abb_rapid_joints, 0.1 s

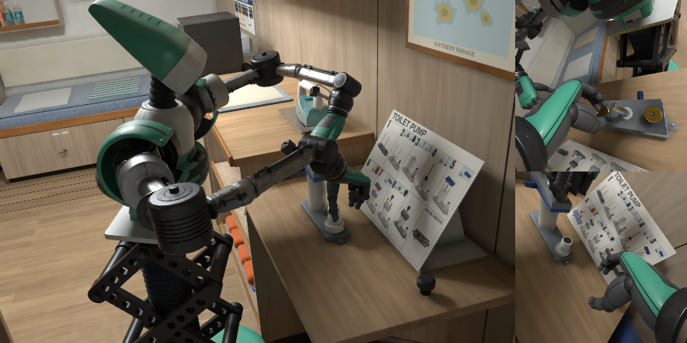R joints 108 64 -96 116 93 -53 3, 489 -140 974, 0 0 -100, 65 76 0, 58, tips 15 10 124, 24 83 125, 6 83 125, -10 40 66, -21 39 59. L joints 113 42 -101 93 137 -83 -83, 441 92 989, 0 0 -100, 64 77 0, 15, tips 19 -30 124, 23 -62 125, 6 -60 125, -10 -41 57, -22 -41 51. Torso joints 223. Base. Camera 434 -1132 1550, -13 90 -42, 99 9 -10
T_ROB_R: MoveAbsJ [108.2,63.7,-95.9,116.0,93.2,-53.4,2.9], vmax, fine, tool0;
T_ROB_R: g_MoveTo 57.8;
T_ROB_R: Set_thumb [15.1,10.1,124.2];
T_ROB_R: Set_index [23.6,82.7,125.0];
T_ROB_R: Set_middle [6.2,83.0,125.2];
T_ROB_R: Set_ring [-9.8,40.4,65.8];
T_ROB_R: Set_little [-21.2,38.9,59.5];
T_ROB_L: MoveAbsJ [112.5,41.8,-101.0,92.6,137.0,-82.6,-83.4], vmax, fine, tool0;
T_ROB_L: g_MoveTo 15.3;
T_ROB_L: Set_thumb [19.0,-30.3,124.1];
T_ROB_L: Set_index [23.2,-61.6,125.3];
T_ROB_L: Set_middle [5.7,-59.6,124.7];
T_ROB_L: Set_ring [-10.2,-41.5,56.7];
T_ROB_L: Set_little [-21.8,-41.3,51.2];
Set_torso [222.9];
Set_base [0.0,0.0,0.0];

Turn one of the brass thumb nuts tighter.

T_ROB_R: MoveAbsJ [108.3,63.8,-95.9,116.1,93.1,-53.4,3.0], vmax, fine, tool0;
T_ROB_R: g_MoveTo 58.0;
T_ROB_R: Set_thumb [15.2,10.2,124.2];
T_ROB_R: Set_index [23.5,83.0,124.8];
T_ROB_R: Set_ring [-9.9,40.4,65.8];
T_ROB_R: Set_little [-20.9,38.8,59.5];
T_ROB_L: MoveAbsJ [112.8,40.0,-101.5,90.8,137.9,-85.7,-88.2], vmax, fine, tool0;
T_ROB_L: g_MoveTo 0.7;
T_ROB_L: Set_thumb [16.0,-61.3,111.1];
T_ROB_L: Set_index [21.2,-44.6,119.3];
T_ROB_L: Set_middle [5.7,-46.3,118.8];
T_ROB_L: Set_ring [-10.2,-42.5,55.7];
T_ROB_L: Set_little [-21.5,-41.4,50.9];
